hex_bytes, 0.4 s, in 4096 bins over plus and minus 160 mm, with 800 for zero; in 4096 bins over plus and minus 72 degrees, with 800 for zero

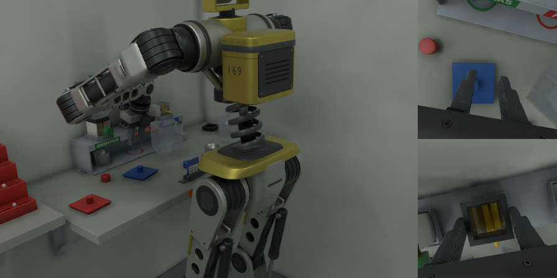R -311 413 1647, -26 94 22, 66 1 75, 57. L -270 497 1463, -22 96 19, 65 0 76, 30. Base. Camera 610, -1 32 95, 100 4 0

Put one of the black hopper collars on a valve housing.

7DD7F98447F37FF7FC879800800800800800800B94800800800
